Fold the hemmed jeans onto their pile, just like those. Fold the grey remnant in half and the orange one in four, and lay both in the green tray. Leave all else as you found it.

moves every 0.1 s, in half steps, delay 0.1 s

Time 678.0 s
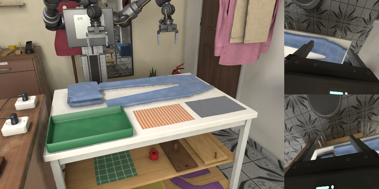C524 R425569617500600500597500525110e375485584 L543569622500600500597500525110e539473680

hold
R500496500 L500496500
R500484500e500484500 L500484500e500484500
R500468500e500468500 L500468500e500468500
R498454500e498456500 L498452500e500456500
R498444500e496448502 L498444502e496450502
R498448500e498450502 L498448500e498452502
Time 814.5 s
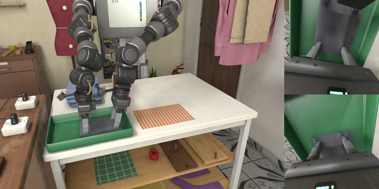C524 R440620441493600498471500596067e434527501 L469619450475597493471499596066e525521494

R497502506 L500502504
R497500506 L499500506
R499500508 L499500506
R499498508 L499500506
R499498508 L499500506
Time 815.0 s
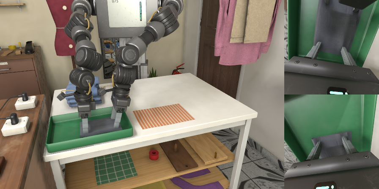C524 R440620442493600498471500596067e430525500 L469619451475597493471500596066e526521494

R499498506 L499500506
R498500504 L498500504
R498500502
hold
hold
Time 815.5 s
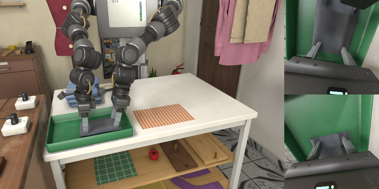C524 R439620444493600498471500596067e427523499 L469619452475597493471500596066e526521494

hold
R500500504
R499500506 L498500502
R497500506
R497500508 L498500504
hold
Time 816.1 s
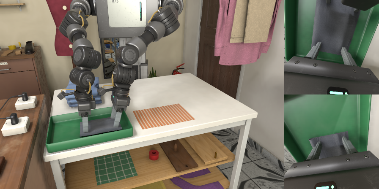C524 R439620444493600498471500596067e425522498 L469619452475597493471500596066e526521494

R499500506 L500500502
hold
L500500502
hold
hold
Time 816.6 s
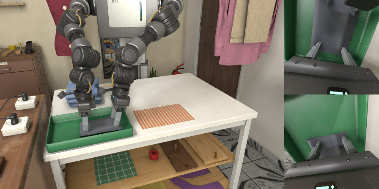C524 R439620446493600498471500596067e423522498 L469620453475597493471500596066e527521494

hold
R500496500 L500496500
R500492502 L500492500
R500488502 L500488500
R500486502 L500486500
R500484500 L500484502
R500484500 L500484502
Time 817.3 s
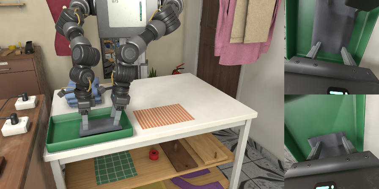C524 R439618446493600498471500596067e422520498 L469618453475597493471500596066e527519493

R500484502 L500482502
R500480504 L500482502
R500478504 L502478502
R500478504 L502478504
R503476506500500498500 L505474507500500498500
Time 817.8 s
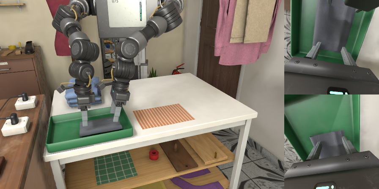C524 R439613446493600498471500596067e419516497 L469613453475597493471500596066e529516492

R507472507502500496494 L507472509500500498494
R511468511502500496500 L516466514502500496500
R518470518502500496500 L525466521
R527470521501500494500 L533466526502500496500
R529474523503500494492 L542472529502500496492e544464495
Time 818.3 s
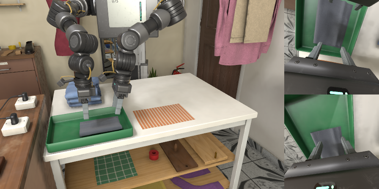C524 R441606448496600498471500596061e414510496 L472606456477597493471500596060e534509491

R533482524503500494500 L548482531503500494500
R541492528503500492500 L554492534503500494500
R552498530503500490500 L567498537503500492500
R562500535503500490493 L579500541503500492493
R575500540503500490500 L594502546503500492500
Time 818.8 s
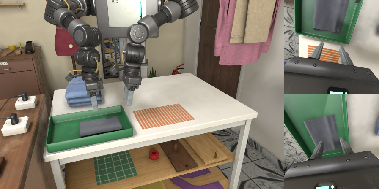C524 R451603455503600501471500596053e412508496 L485601464482598494471500596052e546502490

R583500543505500489500 L606502550503500492500
R588500544505500489500 L611502552503500492500
R585500543503500490492 L611502552503500492492
R581500539503500490500 L602504547503500492500e575484520
R573500536503500490500 L594504544505500491500
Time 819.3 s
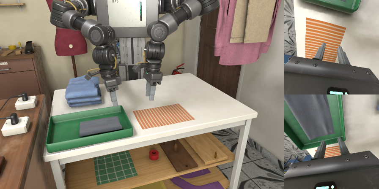C524 R471603465511599503471500596038e418511496 L511602476489599496471500596037e568499493

R562502533503500490500 L581504539503500492500
R552504528503500492495 L571508536503500492496
R545512523503500494500 L564516533e551518520
R543522521502500496500 L560524529502500496500e553532522
R538532520502500496500 L556532528502500496500e542534519
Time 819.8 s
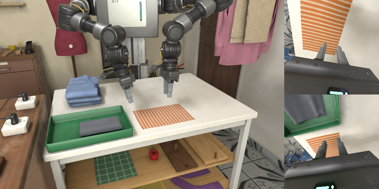C524 R487604473519598506471500596033e424514497 L531604486496600498471500596033e583498497

R534536518502500496500 L549536525502500496500e532526514
R524538513502500496500 L536536520502500496500
R515532508500500496497 L524530513502500496497
R507528505 L513528507
R502524502500500498500 L504526504
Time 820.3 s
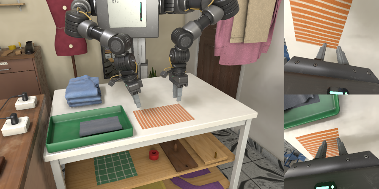C524 R495612477522597507471500596032e429522499 L543612491499600500471500596033e591505501

R502520502 L500522500
R500518502 L500518500
R500514500 L500516500
R500514500 L500514500e502522504
R500512500 L498512500e505526506
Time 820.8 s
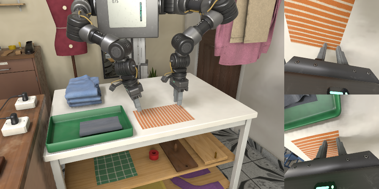C524 R495618477523597507471500596030e430525499 L543618491499600500471500596030e590509501

R500512500 L500512502e505522506
R500510500 L500510500e502516504
L500508500
R498504500
L500502500
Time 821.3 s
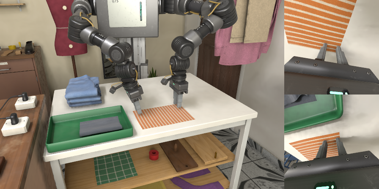C524 R495620477523597507471500596030e431527500 L543621491499600500471500596030e591514502

hold
R500498500
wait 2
R500502500
R500504500 L500502500
R500506502 L500506500
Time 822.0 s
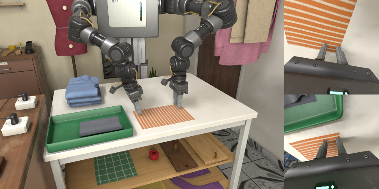C524 R495620477523597507471500596030e431527500 L543621491499600500471500596030e591514502

R500506500 L500508502
R500504500 L500506502
R500504500 L500504500
hold
hold
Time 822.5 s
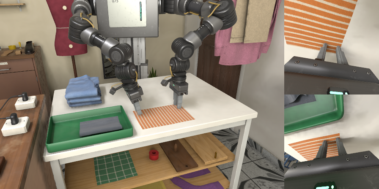C524 R495621477523597507471500596030e432527500 L543622491499600500471500596030e591515502

R500504500500500500497 L500504500500500500496
hold
R500504500500500500497
L500504500500500500497
hold
